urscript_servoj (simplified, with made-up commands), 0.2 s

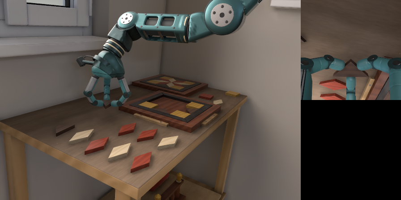R joints -37 28 58 38 -72 107, 429 341 42, 1 0 -100, 21 -98 0, 27, tips 0 -22 136, 19 11 136, -19 11 136. Torso joints 792. Base. Camera -275 598 308, 83 -47 -30, -47 -88 8
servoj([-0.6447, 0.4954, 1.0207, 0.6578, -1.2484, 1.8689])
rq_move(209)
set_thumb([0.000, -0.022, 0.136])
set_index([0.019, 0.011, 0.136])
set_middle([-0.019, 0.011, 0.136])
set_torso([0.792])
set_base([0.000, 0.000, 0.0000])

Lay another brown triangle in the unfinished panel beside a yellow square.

servoj([-0.5793, 0.5481, 0.9660, 0.6833, -1.5196, 1.4935])
rq_move(235)
set_thumb([0.000, -0.020, 0.135])
set_index([0.017, 0.009, 0.135])
set_middle([-0.017, 0.009, 0.135])
set_base([0.000, 0.000, -0.0002])
